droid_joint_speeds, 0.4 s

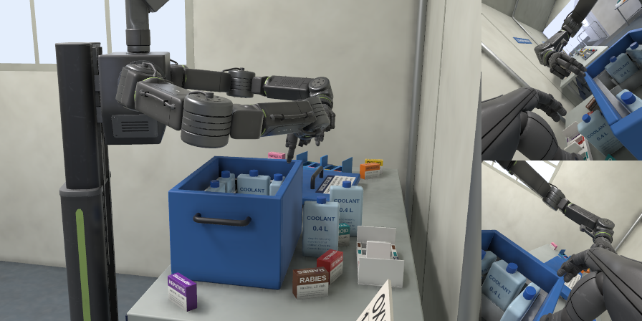R joints 74 65 -81 106 138 -53 -56, 448 -144 283, -15 42 -89, 20 90 39, 54, tips 12 6 105, 20 72 105, 5 73 105, -8 34 56, -18 33 50. L joints 82 27 -84 69 139 -62 -74, 556 1 284, -7 -39 -92, 16 91 -39, 54, tips 12 -6 105, 20 -72 105, 5 -72 106, -9 -34 56, -18 -33 50. Torso joints 699. Base. Camera 211 -1493 580, 8 97 -23, 100 -8 0

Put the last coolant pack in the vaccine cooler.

[0.00, -0.03, 0.00, -0.03, 0.00, -0.01, 0.00, 0.33, 0.000, 0.000, 0.000, 0.000, 0.000, 0.000, 0.000, 0.000, 0.000, 0.000, 0.000, 0.000, 0.000, 0.000, 0.000, -0.01, -0.01, 0.01, -0.05, 0.01, -0.02, -0.02, 0.33, 0.000, 0.000, 0.000, 0.000, 0.000, 0.000, 0.000, 0.000, 0.000, 0.000, 0.000, 0.000, 0.000, 0.000, 0.000, 0.000, 0.129, -0.044, 0.001]
